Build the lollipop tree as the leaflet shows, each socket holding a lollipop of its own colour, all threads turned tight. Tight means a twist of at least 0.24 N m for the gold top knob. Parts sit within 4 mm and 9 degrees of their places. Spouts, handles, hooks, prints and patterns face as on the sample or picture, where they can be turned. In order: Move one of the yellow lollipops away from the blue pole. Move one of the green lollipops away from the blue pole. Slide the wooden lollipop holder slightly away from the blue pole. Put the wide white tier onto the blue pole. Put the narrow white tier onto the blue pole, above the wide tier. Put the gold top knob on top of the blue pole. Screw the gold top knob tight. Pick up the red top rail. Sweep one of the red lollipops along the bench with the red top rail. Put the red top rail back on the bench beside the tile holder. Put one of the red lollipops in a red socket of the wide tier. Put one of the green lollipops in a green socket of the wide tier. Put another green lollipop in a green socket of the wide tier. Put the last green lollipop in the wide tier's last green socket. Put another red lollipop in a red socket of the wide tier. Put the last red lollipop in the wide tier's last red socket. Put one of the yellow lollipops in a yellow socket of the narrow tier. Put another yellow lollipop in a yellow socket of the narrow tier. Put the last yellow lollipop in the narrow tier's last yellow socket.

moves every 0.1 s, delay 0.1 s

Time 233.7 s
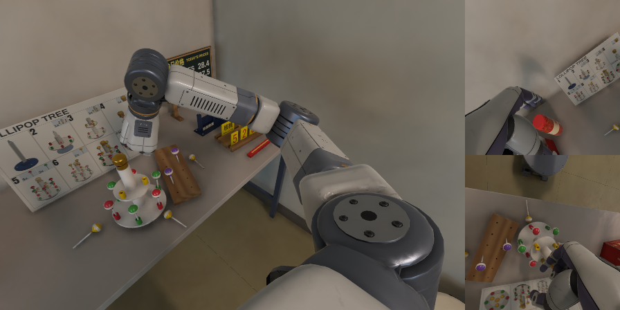C541 R444586367460558571491574434020t515522624i515572625m506543574r490540566l479539559e535570356 L380518310500600500574500433096t515512623i521394624m504394625r487393622l472396602e390512222 E452542

E502500
E519500
E548501
E580502
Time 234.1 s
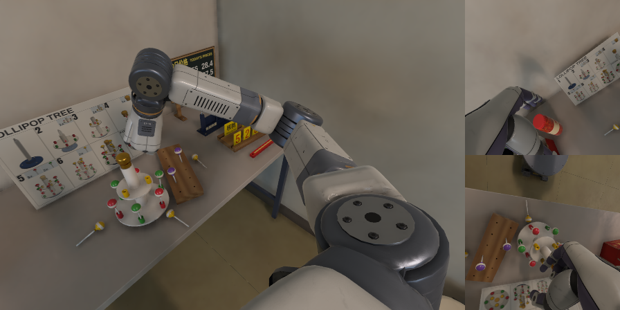C541 R449586369462558572488574434020t515522624i515572625m506543574r490540566l479539559e540570355 L383518314500600500572500430096t515512623i521394624m504394625r487393622l472396602e390512226 E454542

E599502
E598502
E576501
hold
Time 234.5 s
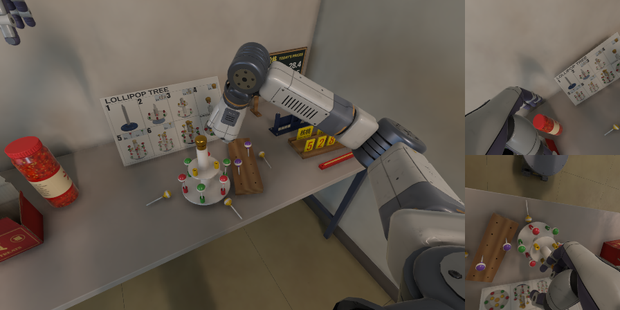C542 R506585378492558581465574443020t515522624i515572625m506543574r490540566l479539559e584570331 L424517351500600500541500409096t515512623i521394624m504394625r487393622l472396602e397512268 E476542

hold
hold
hold
hold
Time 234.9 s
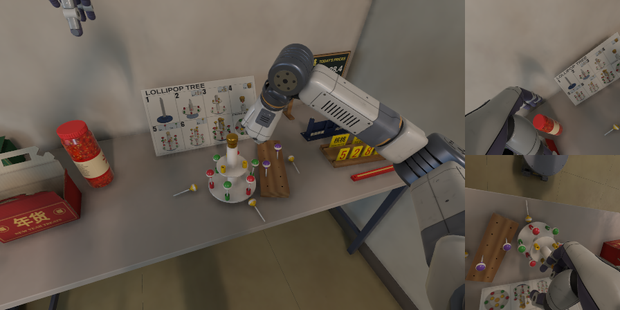C542 R522585377501558581459574447020t515522624i515572625m506543574r490540566l479539559e595570322 L437517359500600500531500405096t515512623i521394624m504394625r487393622l472396602e402512278 E482542

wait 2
R500509496t500498500i500501500
R501519491498500502500
R501527488494501507500
R502530486490501511500
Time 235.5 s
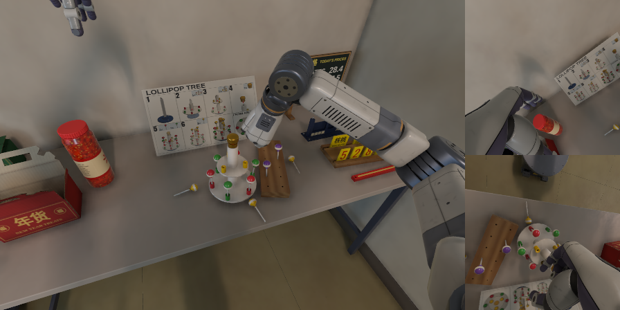C542 R522589375501559581458574447022t515521624i515573625m506543574r490540566l479539559e596572320 L437517359500600500530500405096t515512623i521394624m504394625r487393622l472396602e402512278 E482542

R503533486489501514500
R503534486488501515500
R502533486488501515500
R502534485488501515500
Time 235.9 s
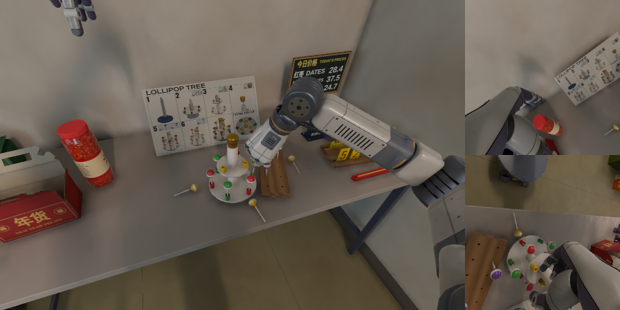C542 R522603369490569571445556438023t515521624i515573625m506543574r490540566l479539559e604577313 L437517359500600500530500405096t515512623i521394624m504394625r487393622l472396602e402512278 E482542

R502534485489502515500
R503535486489502515500
R503535486489502515500
R502536487490502515500
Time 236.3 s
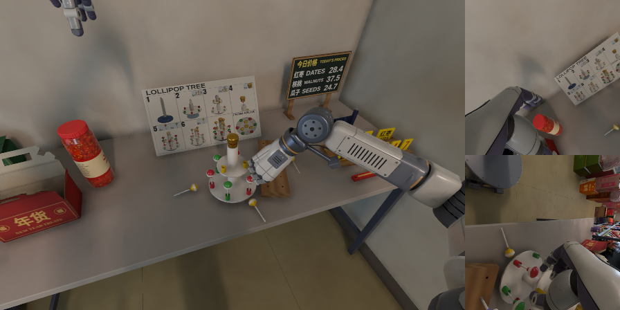C542 R522617362476576560434532432023t515521624i515573625m506543574r490540566l479539559e611582303 L437517359500600500530500405096t515512623i521394624m504394625r487393622l472396602e402512278 E482542

R501537488490501516500
R500536490490501515500
R498533496493501511500
R496527501496501506500
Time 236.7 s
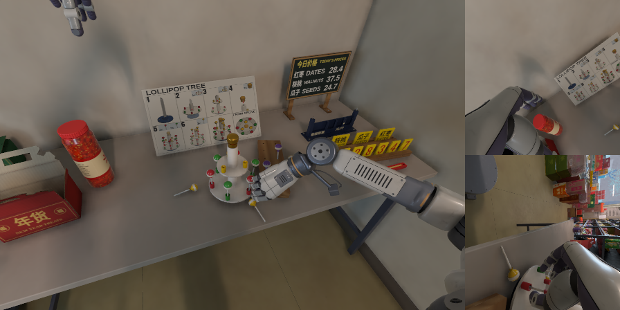C542 R522632357460577549428506431023t515520624i515573625m506543574r490540566l479539559e614588295 L437517359500600500530500405096t515512623i521394624m504394625r487393622l472396602e402512278 E482542

R497516502
hold
R500501500
hold
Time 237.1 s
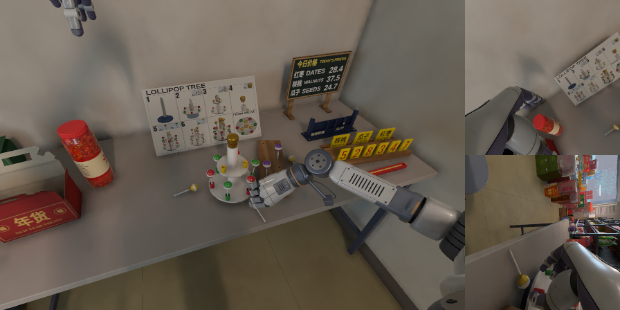C542 R521640357456577547427500432023t515520624i515573625m506543574r490540566l479539559e612592294 L437517359500600500531500405096t515512623i521394624m504394625r487393622l472396602e402512278 E482542

R500501500
R498508502
R496516504
R495520505
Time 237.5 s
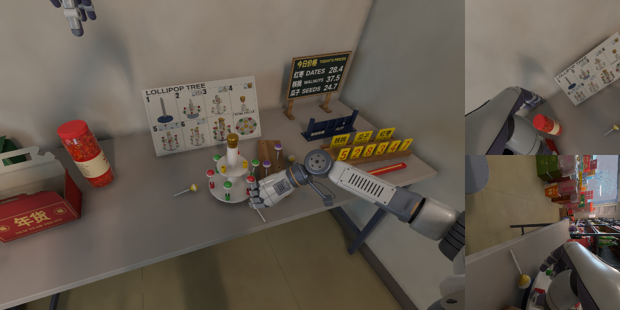C542 R521641357456577547427500432023t515520624i515573625m506543574r490540566l479539559e612593295 L437517359500600500530500405096t515512623i521394624m504394625r487393622l472396602e402512278 E482542

R495519505e491508504
R496514504
R498509503
R499505502
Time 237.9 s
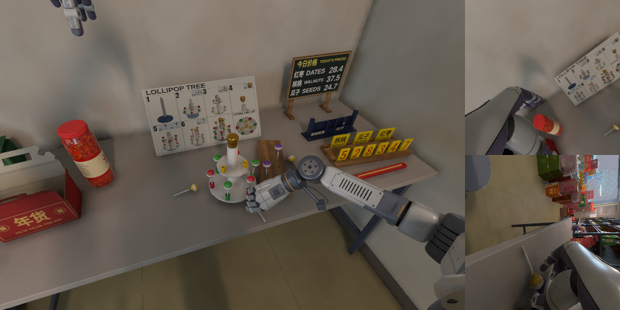C542 R519648359456577547427500431023t515520624i515573625m506543574r490540566l479539559e608596296 L437517359500600500530500405096t515512623i521394624m504394625r487393622l472396602e402512278 E482542

hold
hold
hold
Rt500505500i500496500
hold
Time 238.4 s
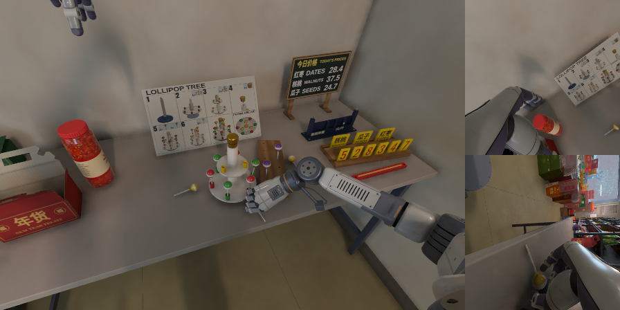C542 R519650360456577547427500432022t515521624i515573625m506543574r490540566l479539559e607597296 L437517359500600500530500405096t515512623i521394624m504394625r487393622l472396602e402512278 E482542

Rt500505500i500496500
Rt500504500i500496500
Rt500503500i500496500
Rt500504500i500496500
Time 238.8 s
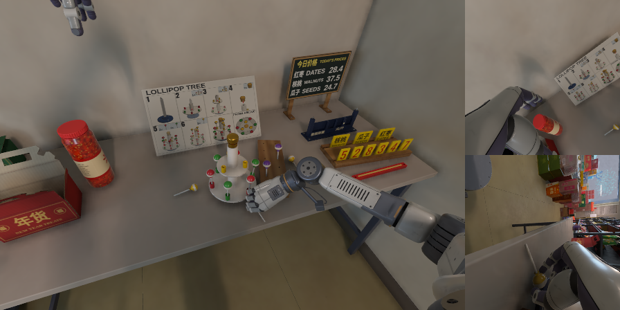C542 R519650360456577547427500432014t515527624i515568625m506543574r490540566l479539559e607597296 L437517359500600500530500405096t515512623i521394624m504394625r487393622l472396602e402512278 E482542

Rt500502499i500497499
Rt501506498i501493498m500500498r500500497l500501498
R501498499t501508498i501492498m500500497l501500497
R501495498m500500497r500500497l501501497
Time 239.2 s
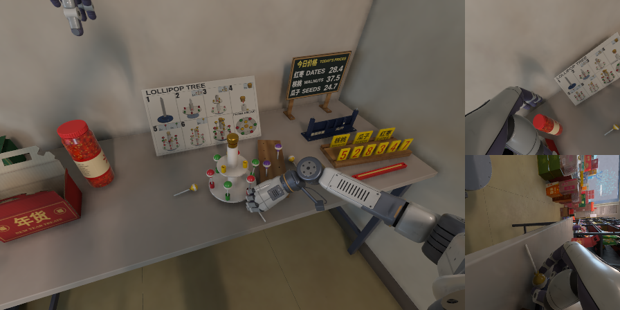C542 R519650360456577547427500432013t515527624i515566625m506543573r490540564l479539558e607597296 L437517359500600500530500405096t515512623i521394624m504394625r487393622l472396602e402512278 E482542

R502495497m500500497r500500497l501501497
R503497496m500500497r500500497
R505492495m500500497r500500497l500500498
R505480495
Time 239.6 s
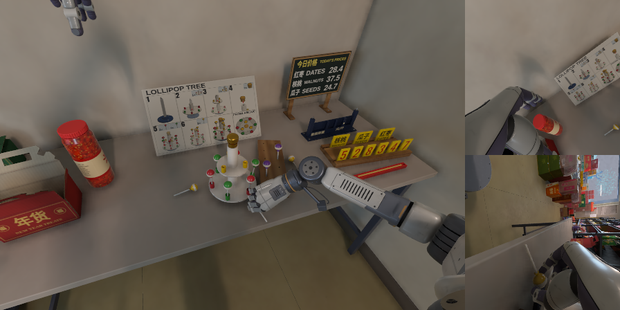C542 R520648358456577547427500432012t515528624i515566625m507544569r490540561l479540555e609596295 L437517359500600500530500405096t515512623i521394624m504394625r487393622l472396602e402512278 E482542

R503471494502503500500m500500497r500501497l500500498
R499468491505508498500
R496468489507512497500m500500497r500501498l500501498
R493470489509514497500
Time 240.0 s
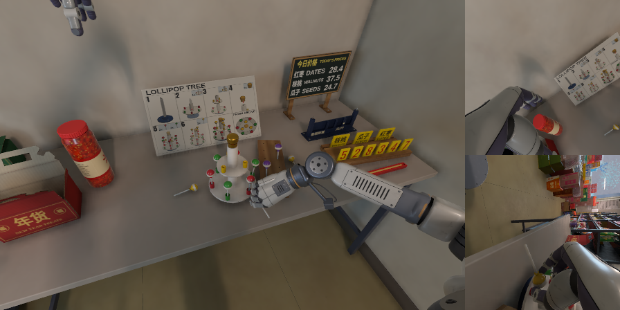C542 R521636355462575553422505437012t515528624i515566625m507544565r490541558l479540552e614590293 L437517359500600500530500405096t515512623i521394624m504394625r487393622l472396602e402512278 E482542

R492472490510515497500m500501498r499501499l500501499
R492473490510516497500
R492474490510516497500
R491474490511515497500r500501499
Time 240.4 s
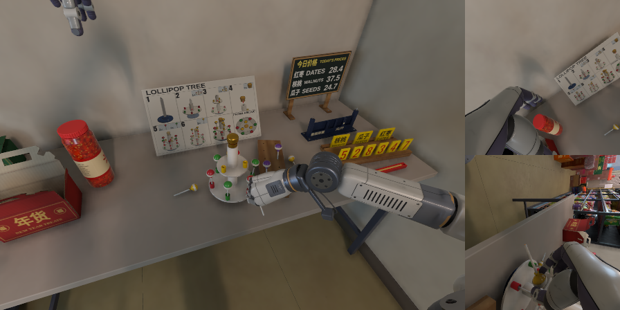C542 R518624352479568570411516457013t515528624i515566625m507545563r490542557l478541551e620583291 L437517359500600500530500405096t515512623i521394624m504394625r487393622l472396602e402512278 E482542

R491474491511515497500
R492474492512516497500
R491474493512516497500
R490474493513515496500
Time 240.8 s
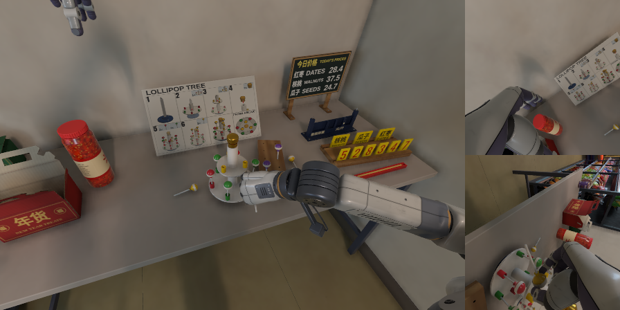C542 R515613348498556583405526481013t515528624i515566625m507545563r490543556l478541551e616589292 L437517359500600500530500405096t515512623i521394624m504394625r487393622l472396602e402512278 E482542

R489474493513514496500
R489475494513514496500
R487476495513514496500
R485477496514514495500
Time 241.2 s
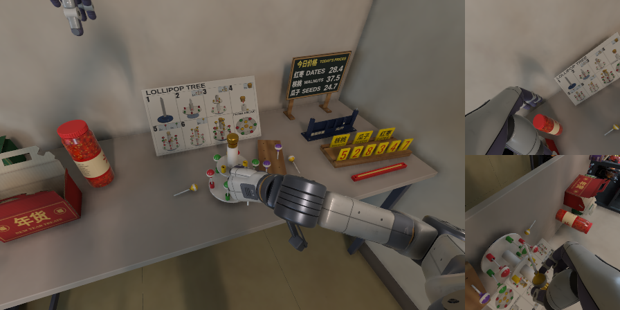C542 R511602346518540590405532505013t515528624i515566625m507545563r490543556l478541551e602601298 L437517359500600500531500405096t515512623i521394624m504394625r487393622l472396602e402512278 E482542

R483479498514513495500
R481482500514513495500
R478486503514512494500
R475492507514512494500
